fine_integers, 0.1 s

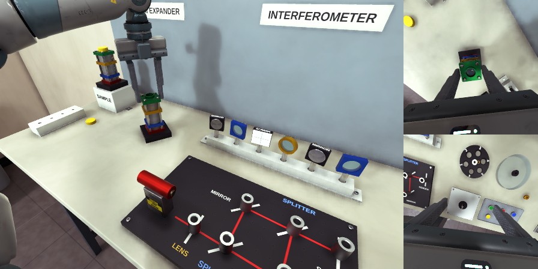R 365 -373 240, 0 0 -100, 0 -100 0, 128. L 600 411 144, 1 0 -100, 75 -66 0, 60. Base. Head 23 35. Camera 134 35 396, 76 32 -57, 39 -92 0
36471,-37321,23981,-31406,-5,29,12800,59991,41140,14434,28617,12907,71,6001,0,0,0,4019,6051

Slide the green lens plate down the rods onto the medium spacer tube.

36505,-37297,23975,-31401,-4,33,12800,60008,41116,14346,28606,12908,80,6804,2,17,-2,4014,6049
